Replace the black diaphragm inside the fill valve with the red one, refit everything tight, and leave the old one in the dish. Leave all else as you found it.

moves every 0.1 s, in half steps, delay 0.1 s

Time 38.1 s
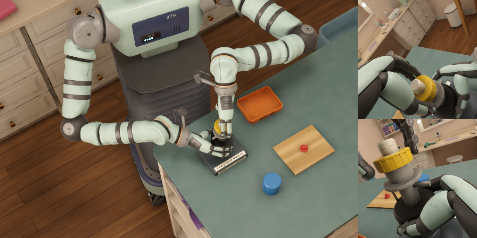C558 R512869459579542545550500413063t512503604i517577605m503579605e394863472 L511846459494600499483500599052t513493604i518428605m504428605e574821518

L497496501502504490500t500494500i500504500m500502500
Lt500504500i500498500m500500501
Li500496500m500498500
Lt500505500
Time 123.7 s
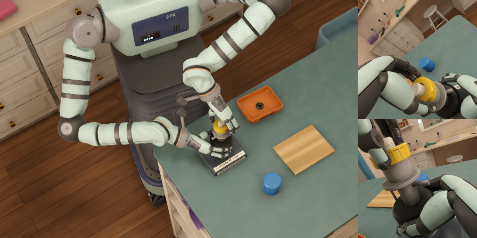C558 R512869459579542545550500413063t513502604i517577605m503578605e393860470 L511846458499600500417500556052t513493605i518428605m504429606e549770512

L499496502501448498500i500505500m500505500e435480489
L500496500501478498500t500501500i500505500m500506500
Li500505500m500506500
L501498503500500500500i500505500m500501499
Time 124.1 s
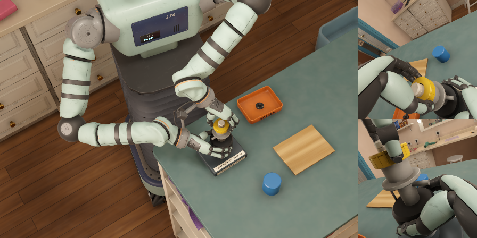C558 R512869459578542545550500413063t513502604i518577605m504578605e393860470 L511845457500600500403500526043t512490605i518435605m504434606e535766509

Lt501497500i500501500m500502499
Lt501490499i500505499m500504498
L497498503500514500500t501484498i499509498m500506498
L497498503500540500500t501484498i499511498m500507499
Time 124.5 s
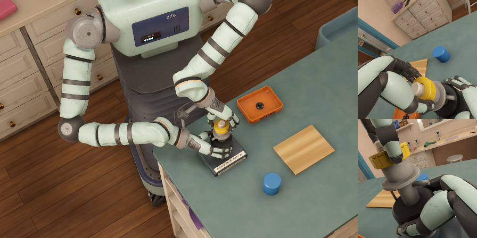C558 R512869459578542545550500413063t513502604i518577605m504579605e393860470 L511845457500600500404500528041t513488605i518436605m504435605e535766509

L497498503500568500500t500484498i499512498m500509499
L496498505500590500500
L496498505502604501500m500509498
L496498505502608501500i500513498
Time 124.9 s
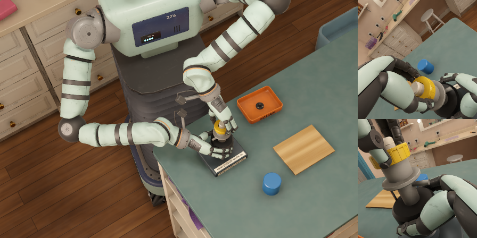C558 R512869458578542545550500413063t513502604i518577605m504579605e393860470 L511845457501600500433500574039t513487605i517436605m503435606e548769512

L495498507499608502500
L495498507499608502500
L496498509500610500500
L496498509500610500500
